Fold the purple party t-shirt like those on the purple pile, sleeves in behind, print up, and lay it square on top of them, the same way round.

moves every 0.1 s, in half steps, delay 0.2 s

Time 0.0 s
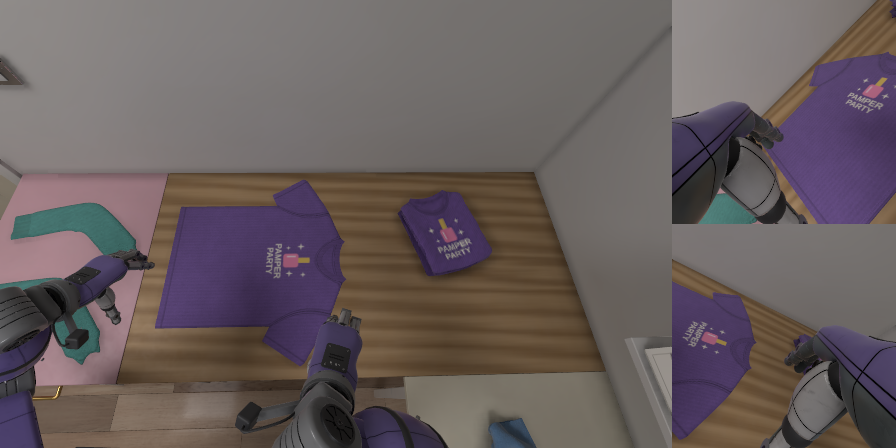C563 R499648266500600500527500596096t515488623i521606624m504606625r487607622e547644215 L400667298500600500473500404096t515512623i521394624m504394625r487393622e347675256

hold
B501499505
B504495519
B508490537
B512486553
B514485559
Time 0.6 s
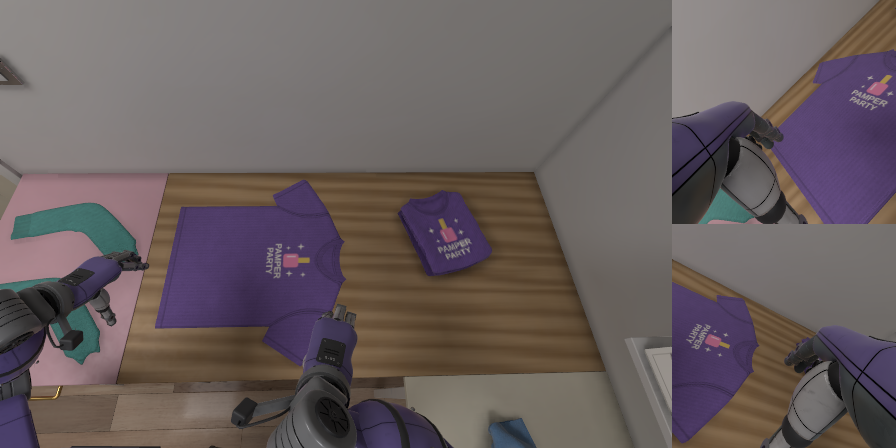C563 R495648270500600500521500598096t515488623i521606624m504606625r487607622e546644223 L394667296500600500479500402096t515512623i521394624m504394625r487393622e344675252

B514485560
B512486554
B509489544
B505493527
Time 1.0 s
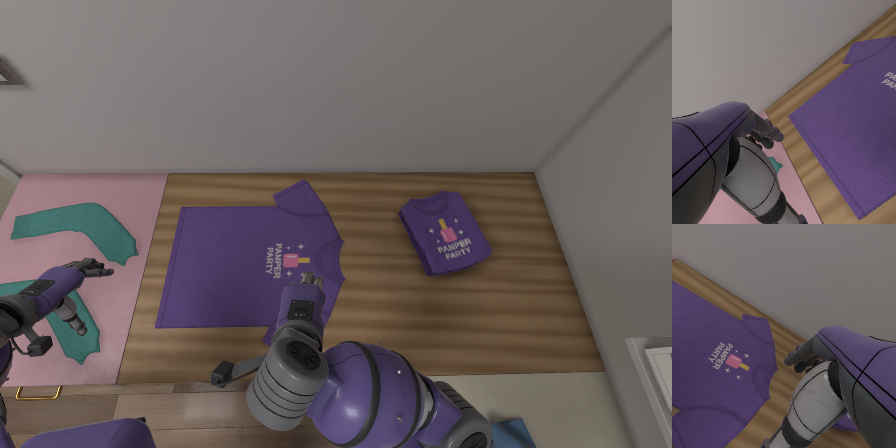C563 R482648283500600500504500600096t515488623i521606624m504606625r487607622e541644245 L379667292500600500496500400096t515512623i521394624m504394625r487393622e337675239

hold
hold
hold
hold
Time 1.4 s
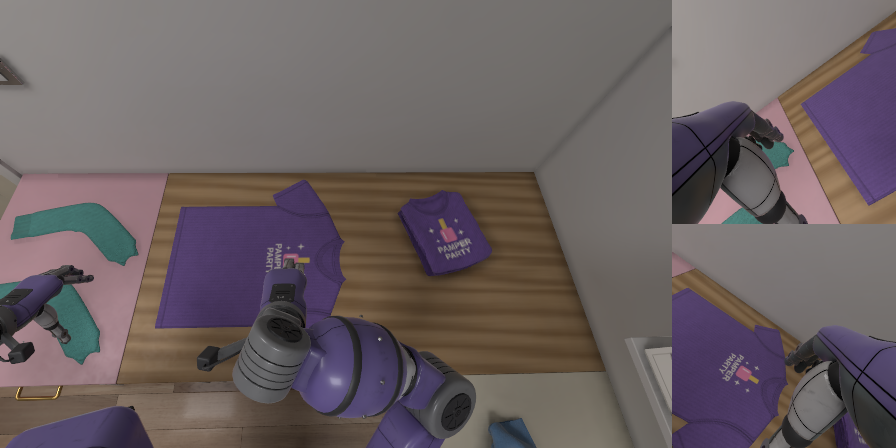C563 R479648286500600500499500600096t515488623i521606624m504606625r487607622e539644251 L375667289500600500501500400096t515512623i521394624m504394625r487393622e336675235

hold
hold
R496502499498500503500
R488508499494498508500
R478514496491496515500
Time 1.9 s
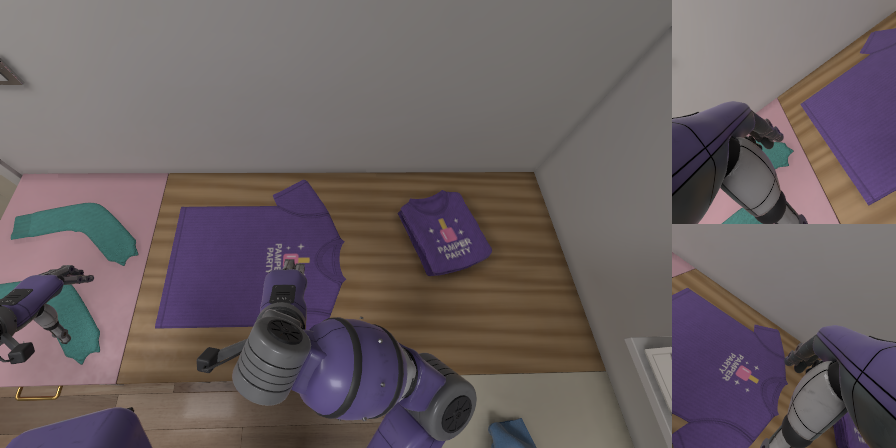C563 R478648286499600500499500600096t515488623i521606624m504606625r487607622e539644251 L375667289500600500501500400096t515512623i521394624m504394625r487393622e336675235

R468518493486494522500
R460522490481494528500e501522506
R451522485475494536500e505526504
R445520480467496543500e504530505
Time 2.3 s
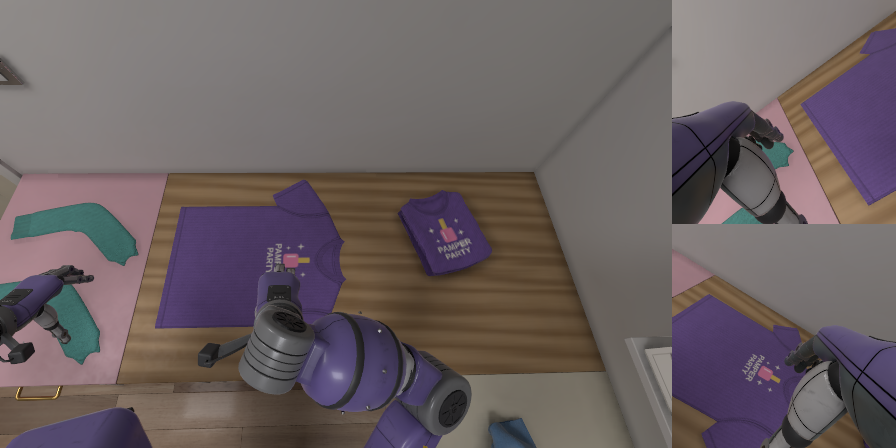C563 R471652284484598489494510599096t515488623i521606624m504606625r487607622e539648253 L375667289500600500501500400096t515512623i521394624m504394625r487393622e336675235

R439514474461496548500e502538507
R436504468453498555500e502546507
R434492464443502562500e504554505
R438474465433506567500e503554502
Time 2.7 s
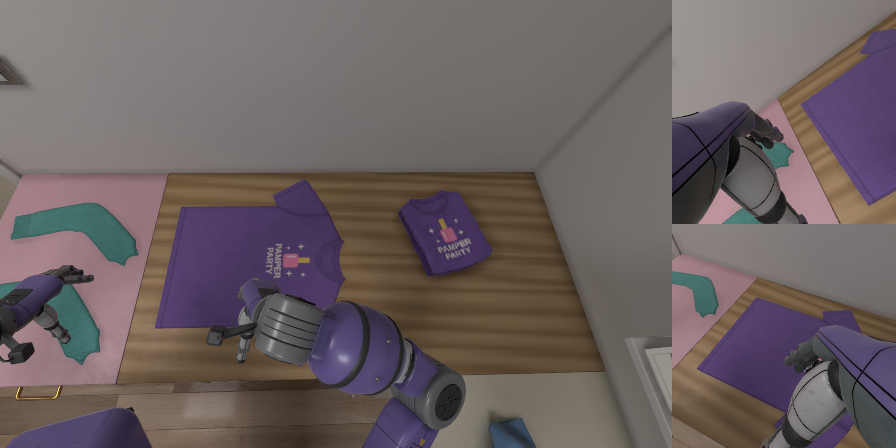C563 R456654277452579462483535592096t515488623i521606624m504606625r487607622e539656254 L375667289500600500501500400096t515512623i521394624m504394625r487393622e336675235

R446454469422510572500e506560499
R459434478412512571500e505560496
R473416492402514571500e505558494
R488406509396516566500e509554489
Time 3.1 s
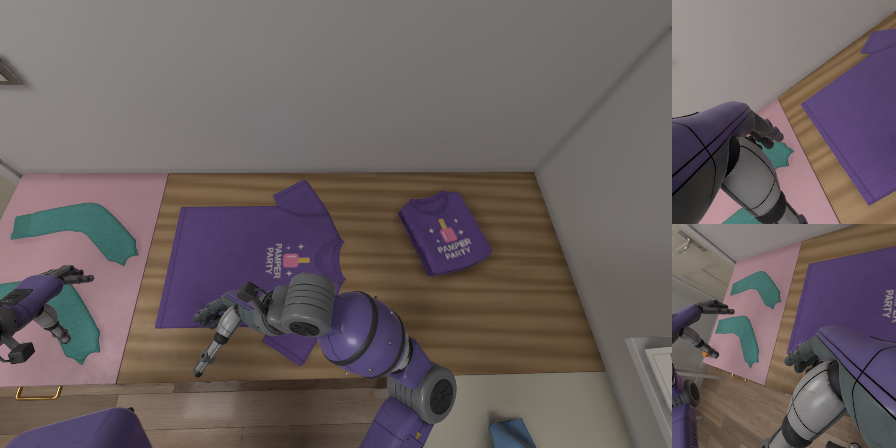C563 R443642270423516439462566565096t515488623i521606624m504606625r487607622e540668254 L375667289500600500501500400096t515512623i521394624m504394625r487393622e336675235

R503408525391514560500e510546487
R518414539386510556500e512540484
R528426552384506552500e512534484
R533438563381502550500e512528484
